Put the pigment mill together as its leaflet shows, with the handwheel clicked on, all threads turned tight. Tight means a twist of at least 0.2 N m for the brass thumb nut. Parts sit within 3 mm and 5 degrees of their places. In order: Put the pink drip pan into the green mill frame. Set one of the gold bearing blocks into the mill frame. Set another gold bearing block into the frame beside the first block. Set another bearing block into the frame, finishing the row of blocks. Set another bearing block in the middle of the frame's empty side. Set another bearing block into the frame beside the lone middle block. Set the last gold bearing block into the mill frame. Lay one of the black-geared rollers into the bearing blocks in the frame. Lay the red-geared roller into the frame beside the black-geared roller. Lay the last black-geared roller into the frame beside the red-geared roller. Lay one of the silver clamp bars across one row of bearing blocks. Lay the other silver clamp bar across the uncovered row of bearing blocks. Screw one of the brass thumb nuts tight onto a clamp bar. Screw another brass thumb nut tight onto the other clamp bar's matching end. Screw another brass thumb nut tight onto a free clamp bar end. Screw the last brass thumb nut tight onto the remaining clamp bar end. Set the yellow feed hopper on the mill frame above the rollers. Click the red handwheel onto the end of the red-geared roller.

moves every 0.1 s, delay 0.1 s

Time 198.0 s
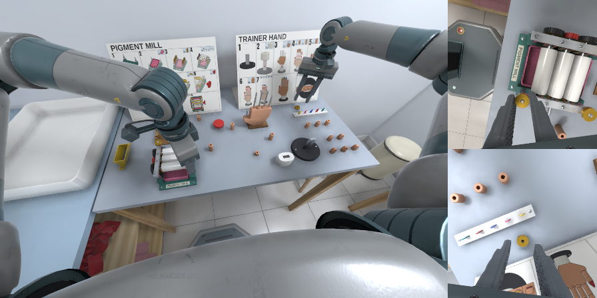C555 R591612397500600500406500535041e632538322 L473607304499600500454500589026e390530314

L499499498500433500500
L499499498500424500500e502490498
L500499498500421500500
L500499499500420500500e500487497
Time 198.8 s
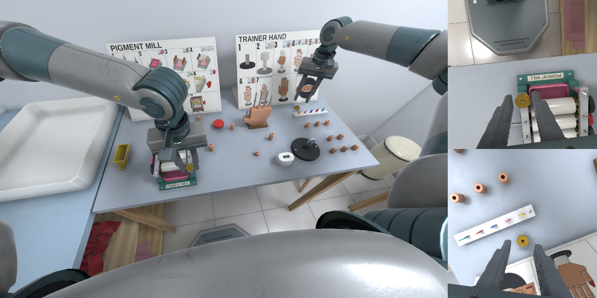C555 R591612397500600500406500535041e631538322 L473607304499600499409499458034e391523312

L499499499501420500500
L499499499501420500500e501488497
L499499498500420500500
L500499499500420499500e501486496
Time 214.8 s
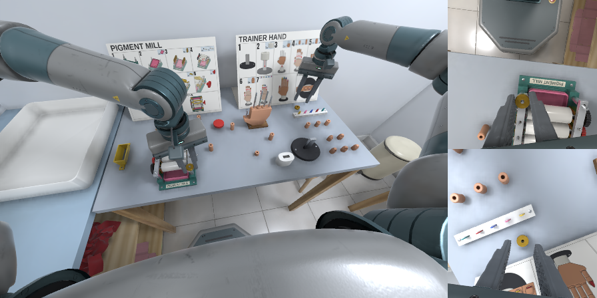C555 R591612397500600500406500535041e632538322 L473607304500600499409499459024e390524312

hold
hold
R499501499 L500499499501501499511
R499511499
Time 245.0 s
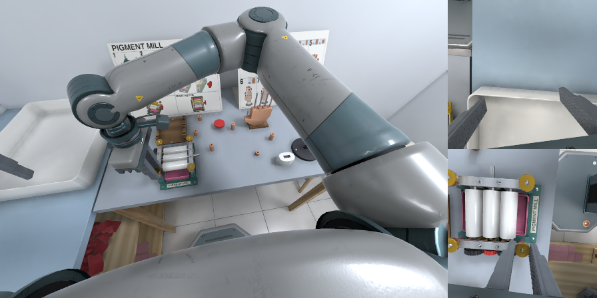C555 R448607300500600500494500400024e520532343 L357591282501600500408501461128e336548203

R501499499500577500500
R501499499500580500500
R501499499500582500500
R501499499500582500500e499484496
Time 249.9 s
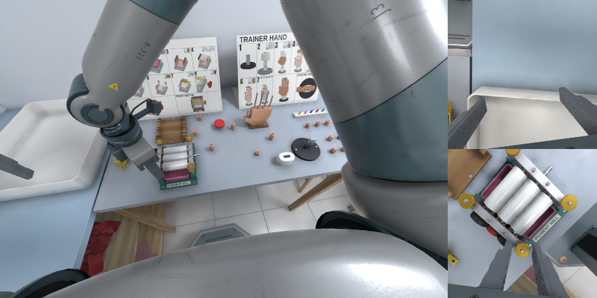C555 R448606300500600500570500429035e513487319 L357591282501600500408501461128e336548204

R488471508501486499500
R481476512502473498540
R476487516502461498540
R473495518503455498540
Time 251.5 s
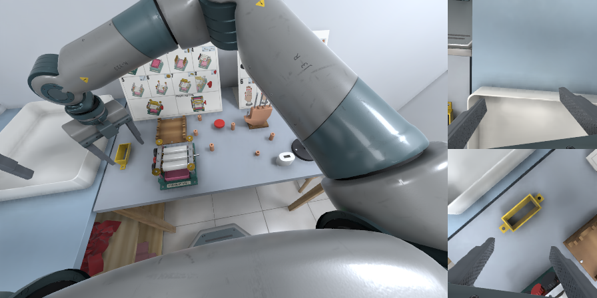C555 R416607320489599506551500586097e504518331 L357591282501600500408501461128e336548204

R472511515502450504500
R474511514501453504500
R478509512501459504500
R483507509501468503500
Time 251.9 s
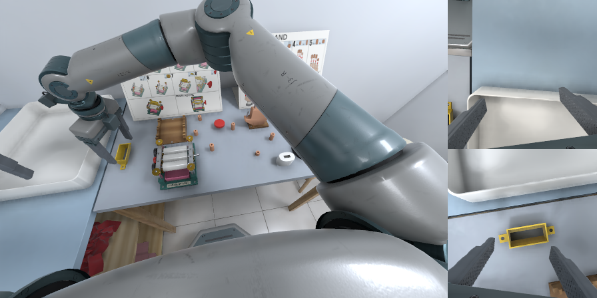C555 R407611324484599500502500600097e501529333 L357591282501600500408501461128e336548203

R489504505501479502500
hold
hold
R501499500500499501500
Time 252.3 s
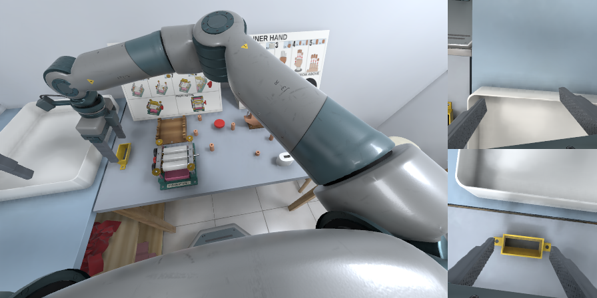C555 R404612326483598497484500599097e500532333 L357591282501600500408501461128e336548203

hold
hold
R501508499500499500500
R501517499
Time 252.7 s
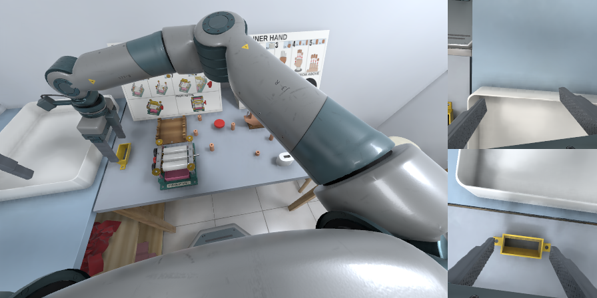C555 R404612326482598497484500599097e500533333 L357591282501600500408501461128e336548203

R502524500500498500500
R502523500
R502518500
R502511500
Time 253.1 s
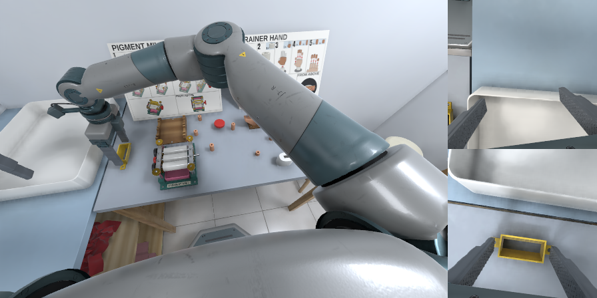C555 R404619326483598497482500598097e500537333 L357591282501600500408501461128e336548203

hold
R501501499500500500460
R501500499500500500460
R501499499500500500460
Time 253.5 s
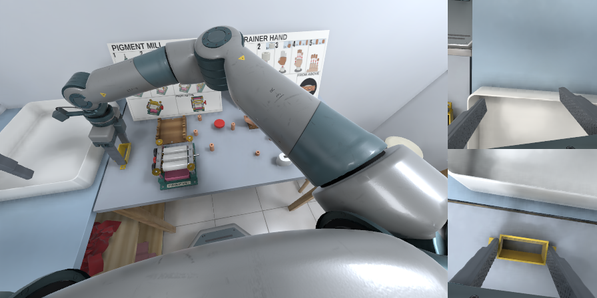C555 R404621326483598497482500598079e500538333 L357591282501600500408501461128e336548204

R501499499500500501490
R502497499500500501490
R503486499500499500490
R506473499500496500500
R514461497500485500500
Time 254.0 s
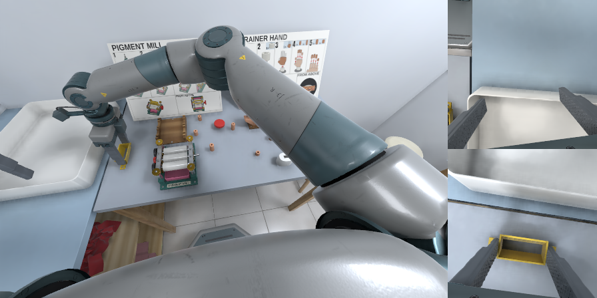C555 R405619326482598497482500598079e501536334 L357591282501600500408501461128e336548203

R524455496500472500500
R535456494500461500500
R544460493499454500500
R551467493499452499500
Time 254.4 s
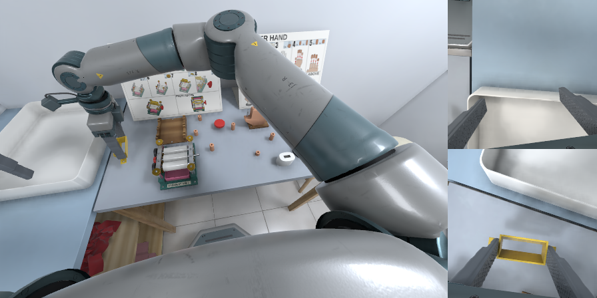C555 R411607325483598492454499589079e509531338 L357591282501600500408501461128e336548204

R556474492499451499500e537493516
R560481492500451499500e538497516
R562486492500451499500e540501516
R564490492500451499500e539504515
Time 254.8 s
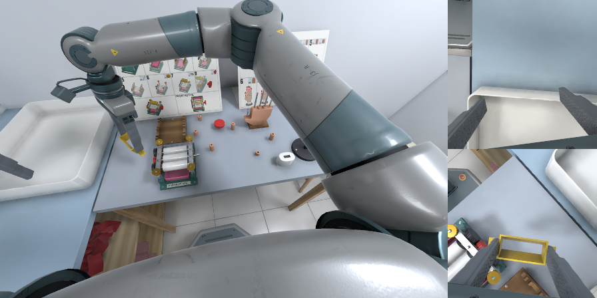C555 R428599323490598485416499555079e521529343 L357590282501600500408501461128e336548203

R564494493499451499500e536505513
R562498493499452499500e536508512
R558501494499456499500
R548508495500467499500
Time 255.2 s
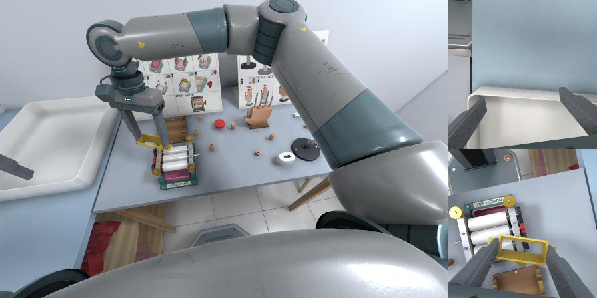C555 R447597321498598482400499506079e533531348 L357591282501600500408501461128e336548203

R536513496500480499500
R522513497500490499500
hold
hold
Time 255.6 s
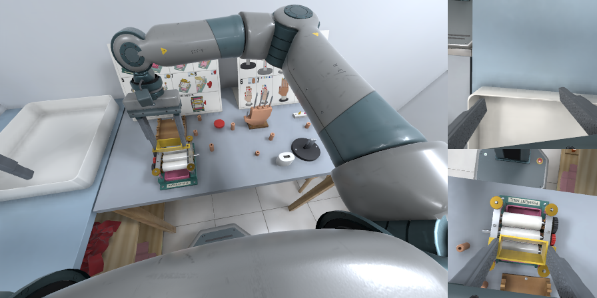C555 R457600320503598482401500483079e539534349 L357591282501600500408501461128e336548203

hold
hold
hold
R501501499
R501503499
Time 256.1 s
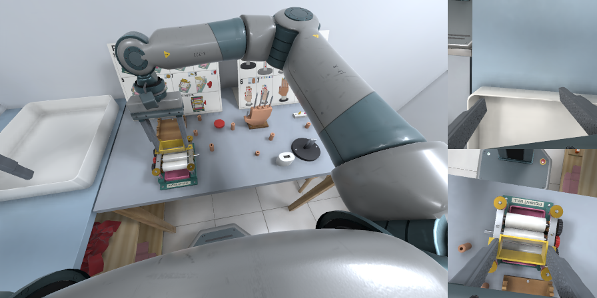C555 R458601320504598482402500482079e539534349 L357591282501600500408501461128e336548203

R501505499
R501506499
R501507499
R501507499
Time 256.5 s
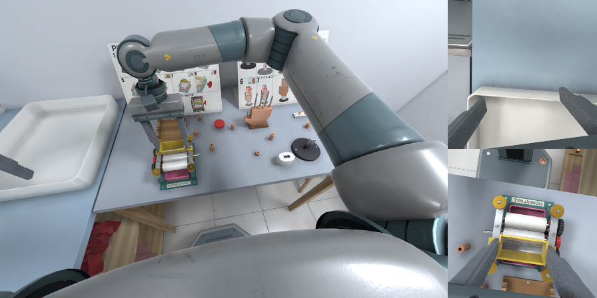C555 R458603320503598482402500482079e539535349 L357591282501600500408501461128e336548203

R501506500
hold
hold
hold
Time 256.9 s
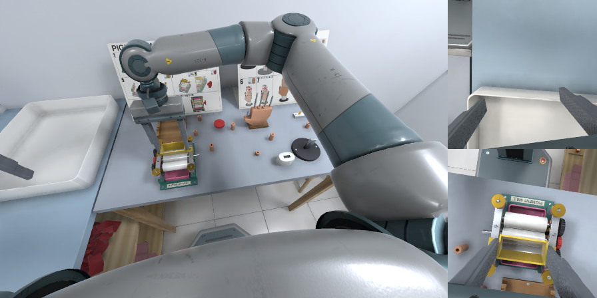C555 R458605321503598482402500482079e539536350 L357591282501600500408501461128e336548203

R501500499501500500511
R501499499
hold
hold
hold
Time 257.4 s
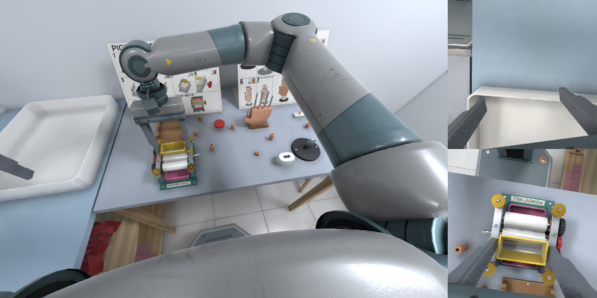C555 R458605320503598483402500482090e539536350 L357591282501600500408501461128e336548203

hold
R502495500
R502485500
R504473504501501501500
R512465513505504501500
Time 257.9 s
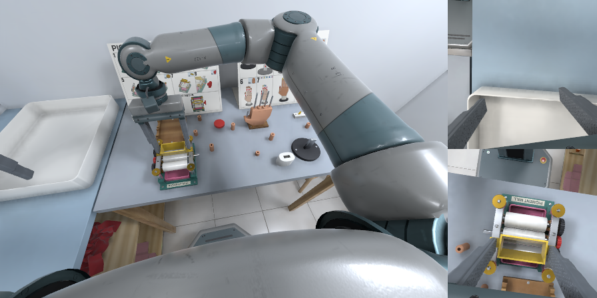C555 R458600321503599483402500483090e539534349 L357591282501600500408501461128e336548203

R522465525511508502472
R534476540518512502500
R542490551523516502500e544471498
R548504558527518501500
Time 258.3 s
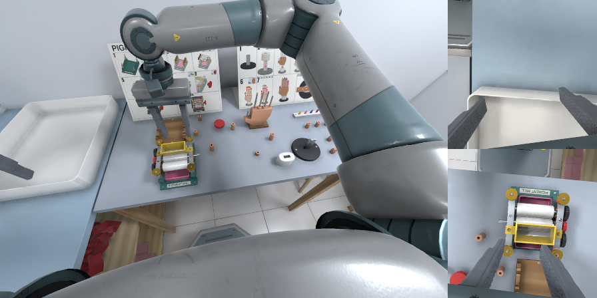C555 R466593331500600498400500493062e549525349 L357591282501600500408501461128e336548203

R551514561529519500500
R552522561530520498500
R551528559530520496500
R549533556529520495500
